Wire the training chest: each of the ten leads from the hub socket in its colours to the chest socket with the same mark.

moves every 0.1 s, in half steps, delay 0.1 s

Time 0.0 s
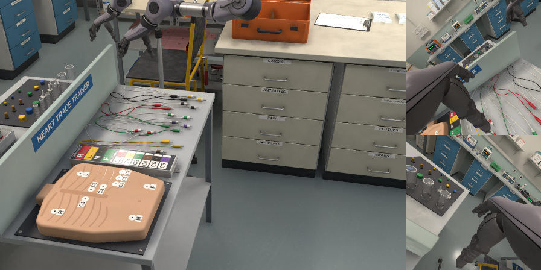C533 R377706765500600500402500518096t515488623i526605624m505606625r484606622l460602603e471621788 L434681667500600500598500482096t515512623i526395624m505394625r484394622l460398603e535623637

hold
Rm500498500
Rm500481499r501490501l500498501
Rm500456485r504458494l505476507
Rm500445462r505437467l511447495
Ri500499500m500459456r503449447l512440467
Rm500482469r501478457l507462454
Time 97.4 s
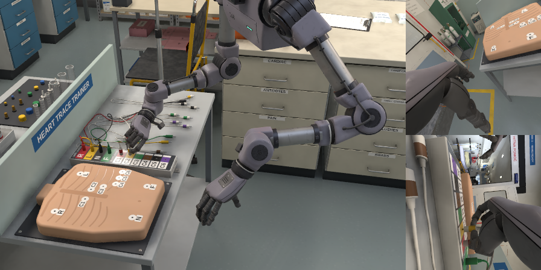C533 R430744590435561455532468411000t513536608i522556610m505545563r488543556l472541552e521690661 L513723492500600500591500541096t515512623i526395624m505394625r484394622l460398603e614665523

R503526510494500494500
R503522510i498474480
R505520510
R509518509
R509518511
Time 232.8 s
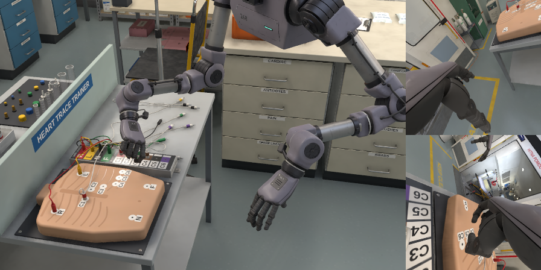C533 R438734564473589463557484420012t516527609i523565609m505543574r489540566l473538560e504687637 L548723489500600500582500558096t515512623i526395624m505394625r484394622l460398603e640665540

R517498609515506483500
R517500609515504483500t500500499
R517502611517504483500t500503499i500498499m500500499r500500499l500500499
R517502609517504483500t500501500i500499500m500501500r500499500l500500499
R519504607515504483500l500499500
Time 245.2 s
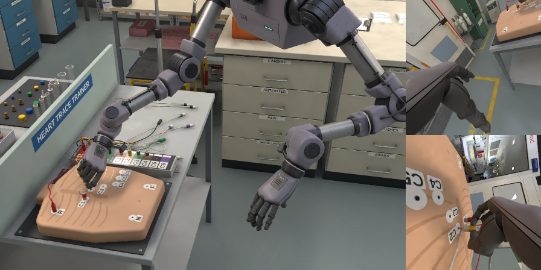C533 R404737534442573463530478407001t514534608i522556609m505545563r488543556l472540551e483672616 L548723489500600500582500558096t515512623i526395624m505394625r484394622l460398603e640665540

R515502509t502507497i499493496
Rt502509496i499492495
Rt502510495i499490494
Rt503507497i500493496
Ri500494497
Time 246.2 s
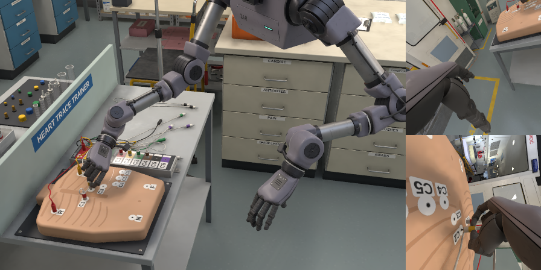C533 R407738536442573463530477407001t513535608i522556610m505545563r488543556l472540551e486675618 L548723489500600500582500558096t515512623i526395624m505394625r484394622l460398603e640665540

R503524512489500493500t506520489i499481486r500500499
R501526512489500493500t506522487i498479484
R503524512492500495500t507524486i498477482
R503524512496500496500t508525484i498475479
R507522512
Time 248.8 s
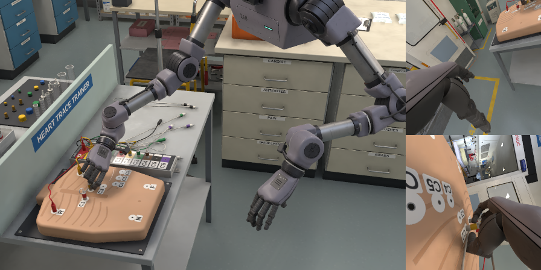C533 R406741537446572457529467410010t516529608i522565610m505543575r489541569l473538559e481673621 L548724490500600500582500558096t515512623i526395624m505394625r484394622l460398603e640665540

R525478508514500507500m500501502r500500499
R532470524521500509500i500501500m500500498r500500498
R537474552522500499500m500500496
R539480576519498489500r500499498
R538488596519498481500
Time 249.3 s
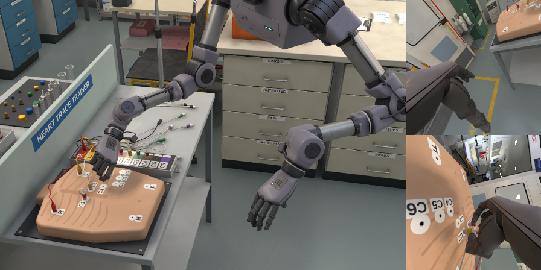C533 R414735545445577467530482406012t516528608i523565610m505544576r489541567l473538559e496681623 L548723489500600500582500558096t515512623i526395624m505394625r484394622l460398603e640665540

R541494602517498477500
R541498604516496475500
R539500604516496475500
R539500604514496475500
R541502604514496473500
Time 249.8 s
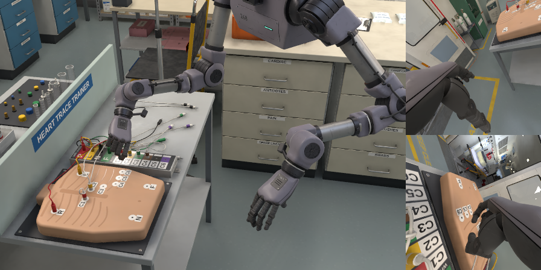C533 R425734572463590479529490405012t516528608i523565610m505544575r489540566l473538559e504688639 L548723489500600500582500558096t515512623i526395624m505394625r484394622l460398603e640665540

R541504604516496473500
R541506604516496473500
R541506602516496475500
R541508604516496473500
R541508604516496473500
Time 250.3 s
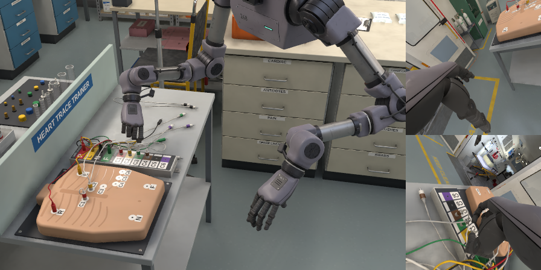C533 R437735599485598492530497405012t516528608i523565610m505544575r489540566l473538559e505689661 L548723489500600500582500558096t515512623i526395624m505394625r484394622l460398603e640665540

R539508602514496475500
R541510602516496475500
R541512604516498473500
R539514600514498475500
R539518602514496475500
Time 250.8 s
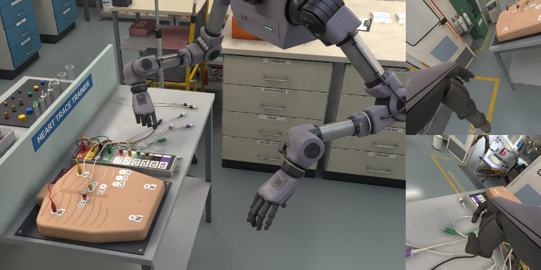C533 R449738627508600506533503406012t516528608i523565610m505544575r489540566l473538559e502683686 L548723489500600500582500558096t515512623i526395624m505394625r484394622l460398603e640665540

R539522600514496475500
R541524600516498475500
R538532598516498475500
R536536592515498477500
R534538584513498479500
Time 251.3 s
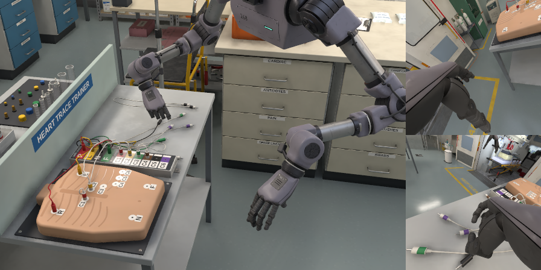C533 R460745653529594519536508407012t516528608i523565610m505544575r489540566l473538559e500673703 L548724489500600500582500558096t515512623i526395624m505394625r484394622l460398603e640665540

R531534574511496481500
R521524551509498487500
R514516531505498492500
R505508514
R502502504
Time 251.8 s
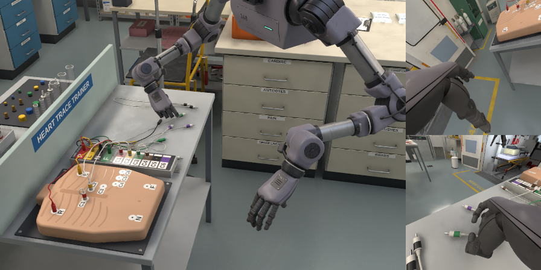C533 R467751668540588527539510409012t516528608i523565610m505544575r489540566l473538559e500671706 L548723489500600500582500558096t515512623i526395624m505394625r484394622l460398603e640665540

hold
hold
R506504506502502500500
R513508511502504500500
R523516521500506500500
R530524524500508500500
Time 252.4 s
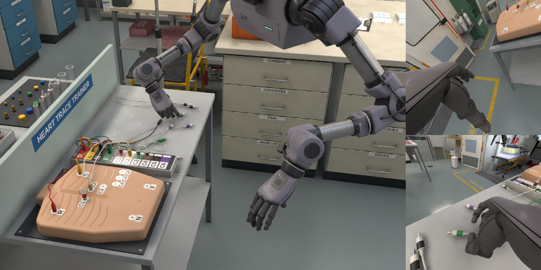C533 R468752669540587527538511408012t516528608i523565610m505544575r489540566l473538559e501671707 L548723489500600500582500558096t515512623i526395624m505394625r484394622l460398603e640665540

R523528521500506500500
R513526509
R502522502
R500518500
hold
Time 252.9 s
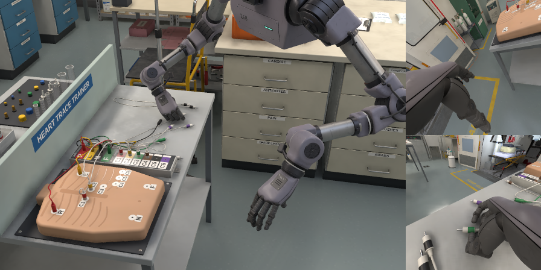C533 R473758673542587525534510407012t516528608i523565610m505544575r489540566l473538559e504671707 L548723489500600500582500558096t515512623i526395624m505394625r484394622l460398603e640665540

hold
Rt500503501i500497501
Rt500505501i500496501
hold
R502506500t499503500i500496500
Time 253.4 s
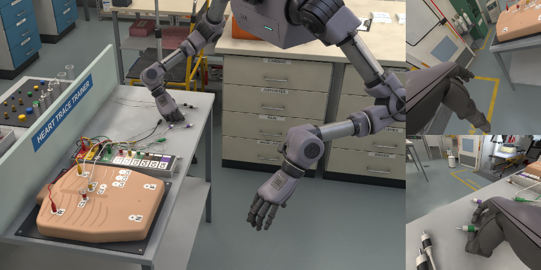C533 R473759673541588525535510407009t516530608i522563609m505544575r489540566l473538559e504672706 L548724489500600500582500558096t515512623i526395624m505394625r484394622l460398603e640665540

Ri500496500
Rt499502500i500496500
Ri500496501
Rt499500501i500501501
Rt499502499i500498499m500500499
